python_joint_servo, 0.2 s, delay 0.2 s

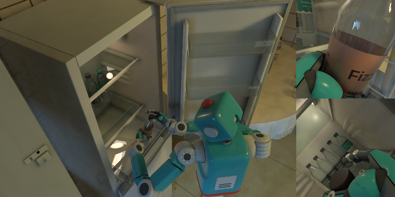R joints 69 -15 -92 78 -47 -36 -148, 292 279 1265, -14 95 28, 99 14 -1, 47, tips 10 2 82, 16 59 83, 4 59 82, -7 27 43, -14 26 39. L joints -37 43 40 114 100 -34 13, 290 300 1137, 50 -70 -51, -86 -48 -18, 47, tips 8 -3 82, 12 -62 83, 2 -58 84, -9 -60 81, -18 -62 71. Torso joints 554. Camera -506 291 2143, 73 -1 -69, -8 -99 -7
right.servo_j([1.203, -0.256, -1.610, 1.353, -0.814, -0.620, -2.589])
right.gripper.move(0.047)
right.move_thumb(0.010, 0.002, 0.082)
right.move_index(0.016, 0.059, 0.083)
right.move_middle(0.004, 0.059, 0.082)
right.move_ring(-0.007, 0.027, 0.043)
right.move_little(-0.014, 0.026, 0.039)
left.servo_j([-0.639, 0.745, 0.694, 1.990, 1.744, -0.601, 0.235])
left.gripper.move(0.047)
left.move_thumb(0.008, -0.003, 0.082)
left.move_index(0.012, -0.062, 0.083)
left.move_middle(0.002, -0.058, 0.084)
left.move_ring(-0.009, -0.060, 0.081)
left.move_little(-0.018, -0.062, 0.071)
torso.move(0.554)

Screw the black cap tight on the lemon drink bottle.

right.servo_j([1.234, -0.259, -1.627, 1.364, -0.753, -0.635, -2.642])
right.move_thumb(0.010, 0.002, 0.081)
right.move_ring(-0.006, 0.027, 0.044)
left.servo_j([-0.642, 0.747, 0.696, 1.996, 1.732, -0.597, 0.243])
left.gripper.move(0.032)
left.move_thumb(0.011, -0.049, 0.065)
left.move_index(0.013, -0.046, 0.084)
left.move_middle(0.003, -0.041, 0.080)
left.move_ring(-0.008, -0.049, 0.081)
left.move_little(-0.018, -0.058, 0.072)
